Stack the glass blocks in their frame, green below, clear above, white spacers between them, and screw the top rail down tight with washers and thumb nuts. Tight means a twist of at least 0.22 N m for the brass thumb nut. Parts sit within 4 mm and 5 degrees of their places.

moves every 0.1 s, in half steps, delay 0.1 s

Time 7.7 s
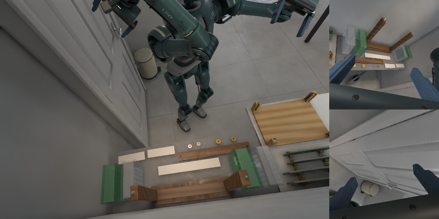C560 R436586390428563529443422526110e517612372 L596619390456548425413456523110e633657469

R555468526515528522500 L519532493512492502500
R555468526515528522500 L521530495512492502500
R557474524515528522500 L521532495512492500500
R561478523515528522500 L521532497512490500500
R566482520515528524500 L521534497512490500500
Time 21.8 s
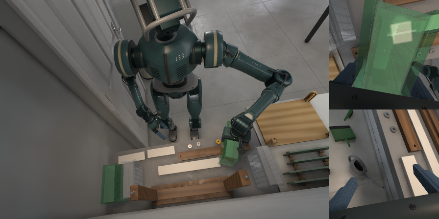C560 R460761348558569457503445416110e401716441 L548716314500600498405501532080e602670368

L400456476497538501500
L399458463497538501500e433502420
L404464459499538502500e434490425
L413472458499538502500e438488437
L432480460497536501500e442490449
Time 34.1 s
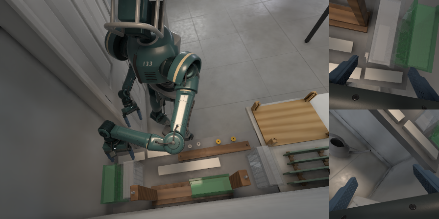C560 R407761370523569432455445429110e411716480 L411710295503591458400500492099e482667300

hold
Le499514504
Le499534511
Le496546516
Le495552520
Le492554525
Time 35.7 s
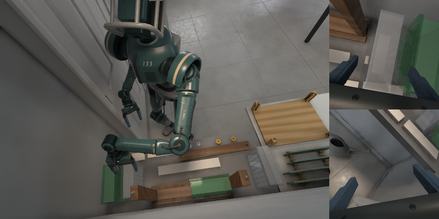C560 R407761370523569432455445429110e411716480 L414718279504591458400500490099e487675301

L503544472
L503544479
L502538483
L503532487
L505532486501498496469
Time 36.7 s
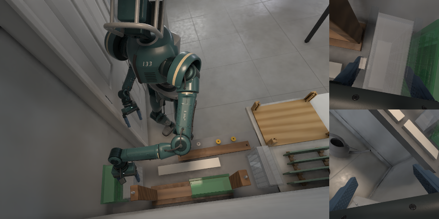C560 R407761370523569432455445429110e411716480 L415731270503591459401499490080e488679303

hold
hold
L500494502500500498514
L500494502500500498509
hold
hold
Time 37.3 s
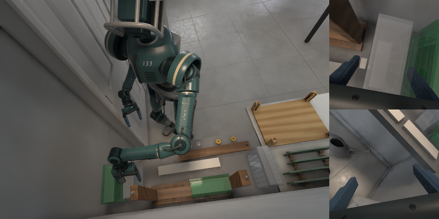C560 R407761370523569432455445430110e411716480 L416731270504591458401500490094e488679303

hold
hold
hold
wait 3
L500466506
L497432513
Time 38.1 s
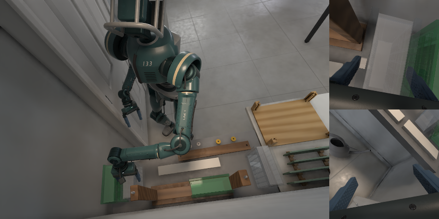C560 R407761370523569432455445429110e411716480 L415731270504591458401500490089e488679303

L487418520
L474430527500498500500
L446454541
L422476551
L411484556500498500500e411472523
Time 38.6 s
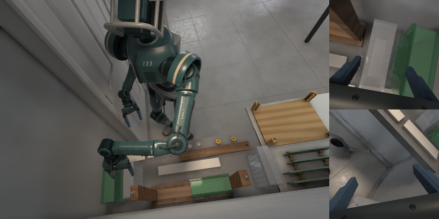C560 R407761370523569432455445429110e411716480 L410714277504591458401499489089e482673302

L413480553e412464527
L425480544
L443488533
L468494519
hold
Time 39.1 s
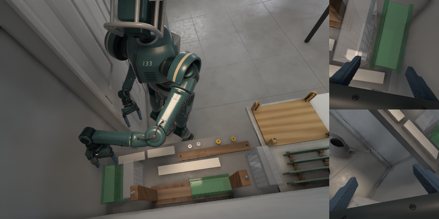C560 R407761370523569432455445430110e411716480 L389710289505591459401500488089e461667309

hold
hold
hold
hold
Le498520507
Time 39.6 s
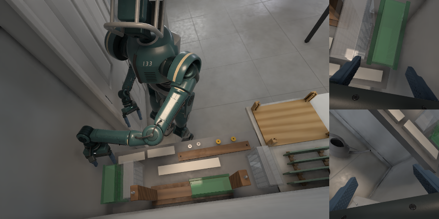C560 R407761370523569432455445430110e411716480 L388709290504591458401499488089e460667310

Le496538516
Le493544520
Le491542523
Le490542525
Le489540528
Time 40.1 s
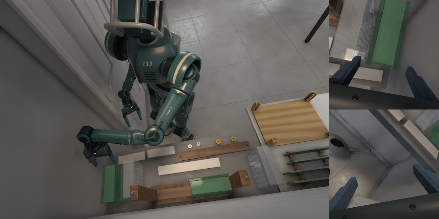C560 R407761370523569432455445429110e411716480 L387709290504591459401499488089e459675313

L500502500
hold
hold
L503516464e507486486
L507534430e516472473
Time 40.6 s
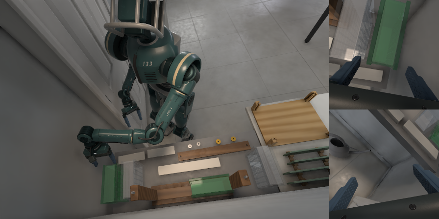C560 R407761370523569432455445430110e411716480 L387710290504591458401499489089e458680317

L511546415e515464469
L507546424e509464477
L506544443e501480489
L506542459
L504542474
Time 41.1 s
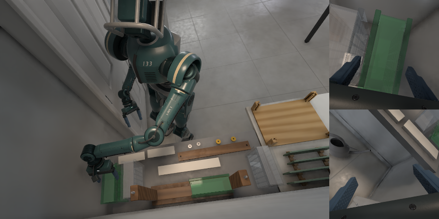C560 R407761370523569432455445430110e411716480 L389721271505591459401500488089e460673312

L503542479500500500500
L502536483
L501528489
L500516494
hold
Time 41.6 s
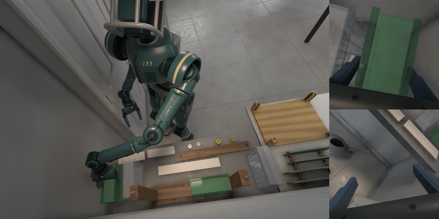C560 R407761370523569432455445429110e411716480 L390730266505591459401500488089e458675314

hold
L500500500500500500478
hold
hold
hold
hold
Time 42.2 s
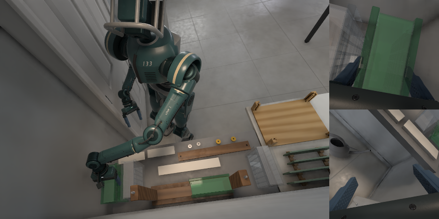C560 R407761370523569432455445430110e411716480 L390731266505591459401500488080e458675314

hold
L496462507
L491424515500504500500
L483380521499510502500
L474346527495514505500
L471348530497516503500
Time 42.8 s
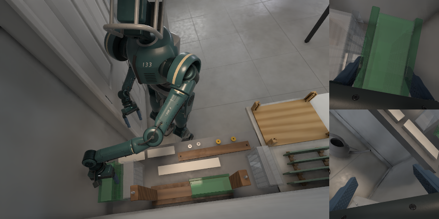C560 R407761370523569432455446429110e411716480 L389721268504591460400501491080e460672312

L470358528497516503500
L475368531497520503500
L482368536497524503500
L497374544497528503500
Re500500502 L512386553499532502500e527458478
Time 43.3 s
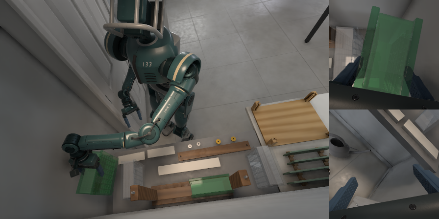C560 R407761370523569432455446429110e411716480 L383690276497591459400500509080e458658309

L530404558499536502500e543450468
L544424559498538500500e562452461
Re500498500 L557444560498538500500e577448462
L562456563498540500500e580456467
L565464562498538500500e572474475
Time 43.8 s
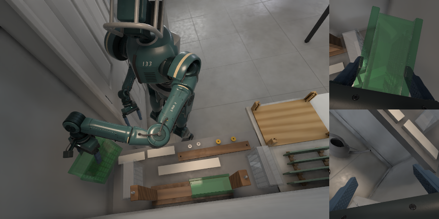C560 R407761370523569432455445429110e411716480 L391671291483591462409500541080e471647301

L565464562500538500500e567494479
Re500496500 L565464560500538502500e564496484
L565464562500538502500e567480487
L567468561499538502500e570476490
L565462562499538502500e566472493
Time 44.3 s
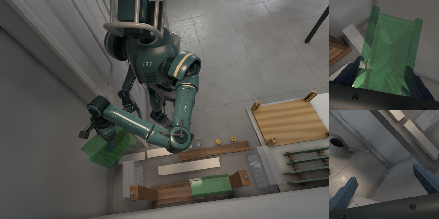C560 R407761370523569432455446429110e411717480 L408667306471591471429500571080e489644296

L565466562499538502500e561482497
L565466562500538502500
L565466562500538502500
L565464562499538502500
L567468559499538502500
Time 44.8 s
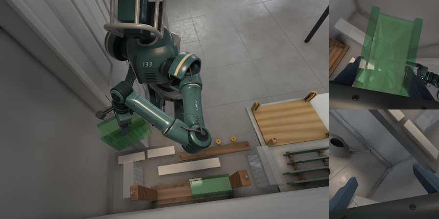C560 R407761370523569432455445429110e411717480 L425662322462591483459500591080e504641295

L568468557501538504500
L573470549501538504500
L577472536500538502500
L584482505500534502500
L586490474501528504500e632520549
